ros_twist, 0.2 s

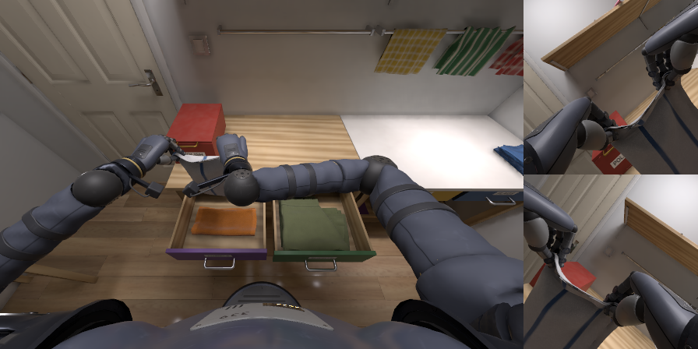R 505 109 446, 57 17 -80, 78 22 59, 0, tips 13 42 124, 22 51 126, 3 52 125, -13 47 122, -27 49 110. L 504 254 443, 57 -16 -81, -78 22 -59, 0, tips 15 -40 125, 22 -52 126, 3 -52 126, -12 -47 122, -27 -49 109. Base. Head 0 52. Camera 125 0 830, 62 0 -79, 0 -100 0

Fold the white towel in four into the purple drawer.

right_twist: {linear: {x: 0.000, y: 0.000, z: 0.000}, angular: {x: 0.00, y: 0.00, z: 0.00}}
right_gripper: {position: 0.000}
right_thumb: {thumb_x: 0.000, thumb_y: 0.000, thumb_z: 0.000}
right_index: {index_x: 0.000, index_y: 0.000, index_z: 0.000}
right_middle: {middle_x: 0.000, middle_y: 0.000, middle_z: 0.000}
right_ring: {ring_x: 0.000, ring_y: 0.000, ring_z: 0.000}
right_little: {little_x: 0.000, little_y: 0.000, little_z: 0.000}
left_twist: {linear: {x: 0.000, y: 0.000, z: 0.000}, angular: {x: 0.00, y: 0.00, z: 0.00}}
left_gripper: {position: 0.000}
left_thumb: {thumb_x: 0.000, thumb_y: 0.000, thumb_z: 0.000}
left_index: {index_x: 0.000, index_y: 0.000, index_z: 0.000}
left_middle: {middle_x: 0.000, middle_y: 0.000, middle_z: 0.000}
left_ring: {ring_x: 0.000, ring_y: 0.000, ring_z: 0.000}
left_little: {little_x: 0.000, little_y: 0.000, little_z: 0.000}
cmd_vel: {linear: {x: 0.000, y: 0.000}, angular: {z: 0.00}}
head: {pan: 0.00, tilt: 0.00}
